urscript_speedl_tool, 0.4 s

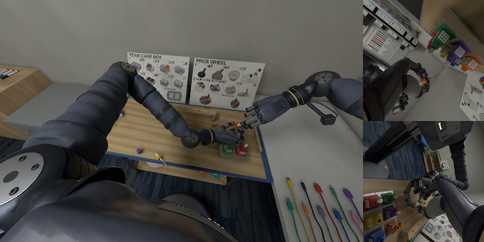R 261 382 285, -34 89 30, -82 -12 -56, 21, tips 15 29 124, 24 65 125, 7 65 125, -10 40 66, -22 39 59. L 235 436 301, 68 -3 73, -70 -34 63, 20, tips 15 -30 123, 24 -65 125, 6 -65 124, -10 -43 56, -22 -42 51. Base. Head 23 53. Camera 626, 0 79 61, 100 0 0

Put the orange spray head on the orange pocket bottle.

speedl(in_tool([-0.006, -0.001, 0.034, 0.06, 0.03, 0.00]), a=5) # right
rq_move(198) # right
set_thumb([0.000, 0.000, 0.000]) # right
set_index([0.000, 0.000, 0.000]) # right
set_middle([0.000, 0.000, 0.000]) # right
set_ring([0.000, 0.000, 0.000]) # right
set_little([0.000, 0.000, 0.000]) # right
speedl(in_tool([0.000, 0.000, 0.000, 0.00, 0.00, 0.00]), a=5) # left
rq_move(241) # left
set_thumb([0.000, 0.000, 0.000]) # left
set_index([0.000, 0.000, 0.000]) # left
set_middle([0.000, 0.000, 0.000]) # left
set_ring([0.000, 0.000, 0.000]) # left
set_little([0.000, 0.000, 0.000]) # left
set_base([0.000, 0.000, 0.000])
set_head([0.00, 0.00])
